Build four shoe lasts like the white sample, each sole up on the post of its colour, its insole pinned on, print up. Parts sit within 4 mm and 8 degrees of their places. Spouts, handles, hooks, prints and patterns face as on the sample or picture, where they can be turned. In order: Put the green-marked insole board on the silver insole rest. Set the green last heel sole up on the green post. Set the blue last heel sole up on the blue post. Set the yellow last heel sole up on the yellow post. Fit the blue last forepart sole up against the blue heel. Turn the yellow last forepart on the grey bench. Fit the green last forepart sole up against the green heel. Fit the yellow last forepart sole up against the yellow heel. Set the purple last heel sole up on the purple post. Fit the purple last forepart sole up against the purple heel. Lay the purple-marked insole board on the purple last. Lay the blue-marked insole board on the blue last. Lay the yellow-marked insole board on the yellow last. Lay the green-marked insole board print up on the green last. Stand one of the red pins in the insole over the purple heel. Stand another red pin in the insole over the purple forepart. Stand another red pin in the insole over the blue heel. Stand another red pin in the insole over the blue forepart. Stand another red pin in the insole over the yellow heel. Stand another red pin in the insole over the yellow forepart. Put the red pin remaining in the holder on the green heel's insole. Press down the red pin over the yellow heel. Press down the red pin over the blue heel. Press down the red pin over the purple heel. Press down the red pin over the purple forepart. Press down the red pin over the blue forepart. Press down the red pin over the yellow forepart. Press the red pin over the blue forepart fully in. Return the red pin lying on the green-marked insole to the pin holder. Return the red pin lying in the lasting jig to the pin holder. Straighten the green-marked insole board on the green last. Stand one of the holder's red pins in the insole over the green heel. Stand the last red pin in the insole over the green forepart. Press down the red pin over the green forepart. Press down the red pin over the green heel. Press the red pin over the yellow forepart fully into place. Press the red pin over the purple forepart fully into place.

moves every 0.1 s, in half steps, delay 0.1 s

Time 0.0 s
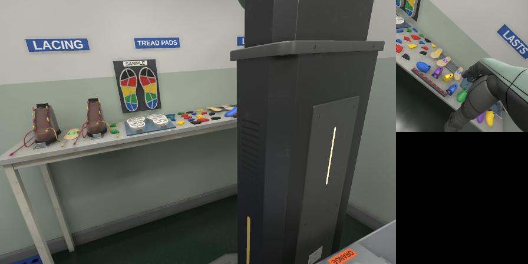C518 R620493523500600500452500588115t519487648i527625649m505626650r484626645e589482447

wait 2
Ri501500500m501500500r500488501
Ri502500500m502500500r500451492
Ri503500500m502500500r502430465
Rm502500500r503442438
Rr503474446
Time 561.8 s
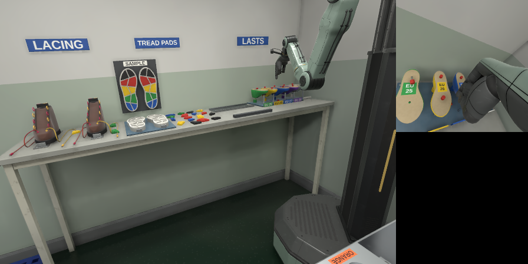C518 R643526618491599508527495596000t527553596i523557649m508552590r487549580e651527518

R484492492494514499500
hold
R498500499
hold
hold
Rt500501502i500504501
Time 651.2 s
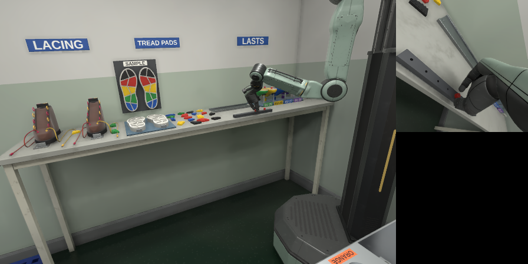C518 R585566544535593514474495597008t520537649i521576650m508552590r487548579e654536478

Rt500504500i501494500
R500500500t500504500i501494500
Rt499502500i500496500
Rt500503499i500496498m500500499r500500499
Rm500500496r500500497
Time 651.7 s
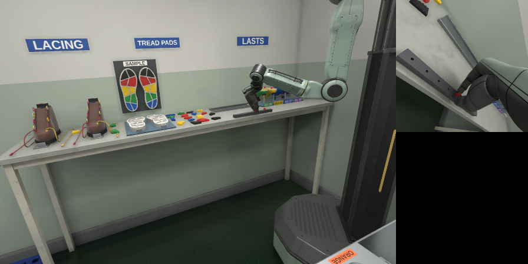C518 R585566544535593514474495597000t519542649i522570651m508552590r487548579e654536478

Rt501507498i501495498r500500496
Ri501495499m500500496
Rt501506499m500500496r500501497
hold
hold
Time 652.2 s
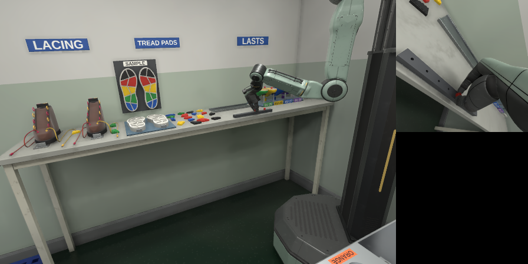C518 R585566544535593514474495597000t519543649i522570650m508553585r487548575e654536478

hold
R500492500
R500482500
R500476500
R500472500
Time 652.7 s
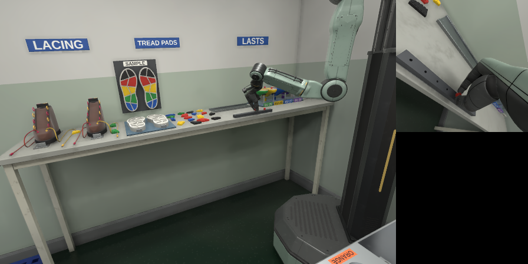C518 R585565544535593514474495597000t519543649i522569651m508553583r487549574e654536478

R499464502
R501458507500498500500
R508464529500496500500
R515474553500496500500
R519478575501494498500
